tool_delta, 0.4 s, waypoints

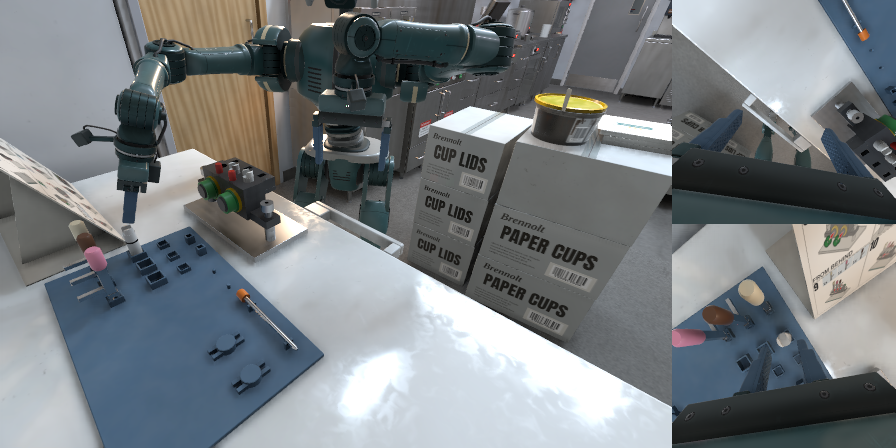R -412 376 585, -32 94 -14, -41 -1 91, 37. L 32 264 605, 0 100 0, -98 0 21, 110. Base. Camera 498, 1 56 83, 100 -2 0

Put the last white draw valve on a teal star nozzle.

R499500544500499500500 L500500500 B500500500
